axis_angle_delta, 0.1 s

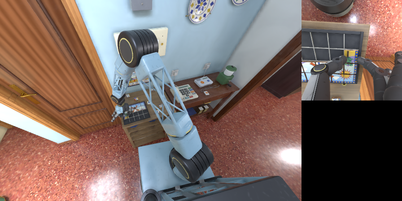R 547 340 43, 0 1 -100, -13 99 1, 27, tips 0 -26 176, 30 122 159, 0 24 178, -30 114 166. Camera 15 190 893, 61 -12 -78, -19 -98 0

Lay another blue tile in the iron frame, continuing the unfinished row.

position: 0.5 -1.0 1.7; gripper: 2.8; thumb: 0.0 0.0 0.0; index: 0.0 0.3 -0.3; middle: 0.0 0.0 0.0; ring: 0.0 0.5 -0.4
